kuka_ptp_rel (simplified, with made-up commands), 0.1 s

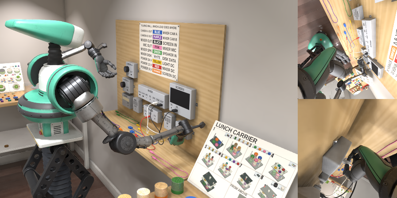R joints 31 15 -7 66 67 -80 98, 575 -114 111, 21 98 -2, 9 -4 -99, 1, tips 18 35 106, 18 57 109, 7 45 62, -10 44 56, -22 42 51. L joints -21 83 44 120 117 -75 134, 405 254 408, 35 -91 -21, -10 -25 96, 20, tips 15 -29 124, 21 -64 125, 4 -65 125, -12 -65 122, -28 -67 109. Torso joints 389. Base. Camera -330 -1337 737, 50 82 -28, 85 -52 1

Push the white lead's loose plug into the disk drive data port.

R: PTP_REL {A1 0.53, A2 -0.07, A3 -0.11, A4 -0.64, A5 -0.03, A6 -0.18, A7 0.01}
R: GRIP(0.0)
L: GRIP(20.3)
